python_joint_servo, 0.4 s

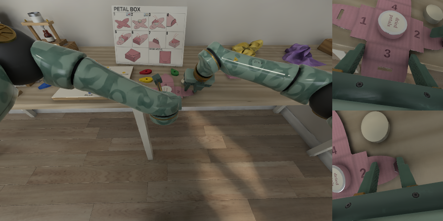R joints 104 31 -86 88 -137 85 37, 688 -125 22, 43 12 -89, 0 -99 -14, 34. L joints 123 7 -119 106 -162 86 94, 613 -8 16, 77 -4 -63, 0 -100 7, 84. Torso joints 151. Base. Head -1 48. Camera 237 -1 379, 66 -1 -75, -2 -100 0
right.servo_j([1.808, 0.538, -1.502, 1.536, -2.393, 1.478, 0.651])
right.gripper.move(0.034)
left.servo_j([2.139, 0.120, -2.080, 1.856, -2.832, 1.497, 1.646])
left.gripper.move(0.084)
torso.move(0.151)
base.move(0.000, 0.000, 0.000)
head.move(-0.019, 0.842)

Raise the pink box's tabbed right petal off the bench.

right.servo_j([1.738, 0.602, -1.424, 1.555, -2.332, 1.381, 0.653])
left.servo_j([2.137, 0.121, -2.081, 1.856, -2.833, 1.496, 1.647])
left.gripper.move(0.075)
head.move(-0.017, 0.841)
